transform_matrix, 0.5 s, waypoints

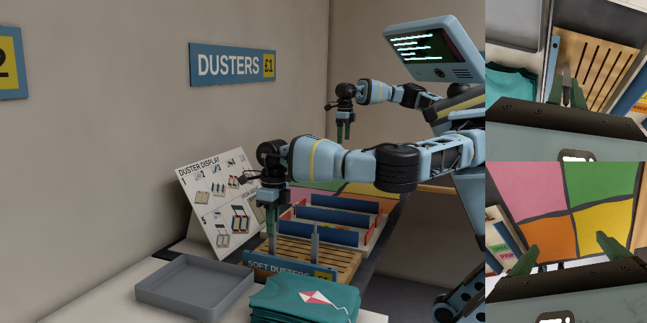R 546 -291 252, 0 1 -100, 0 -100 -1, 110. L 516 535 130, 0 1 -100, 0 -100 -1, 15. Base. Camera 79 1514 551, 46 -86 -21, -88 -47 -1
right matrix: 1.000 0.001 -0.004 0.546 0.001 -1.000 0.008 -0.291 -0.004 -0.008 -1.000 0.252; gripper: 0.110
left matrix: 1.000 0.002 0.002 0.516 0.002 -1.000 0.011 0.535 0.002 -0.011 -1.000 0.130; gripper: 0.015
base: 0.000 0.000 0.000

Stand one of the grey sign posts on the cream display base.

right matrix: 1.000 0.001 -0.004 0.545 0.001 -1.000 0.008 -0.291 -0.004 -0.008 -1.000 0.252
left matrix: 1.000 0.002 0.002 0.523 0.002 -1.000 0.011 0.509 0.002 -0.011 -1.000 0.193; gripper: 0.000
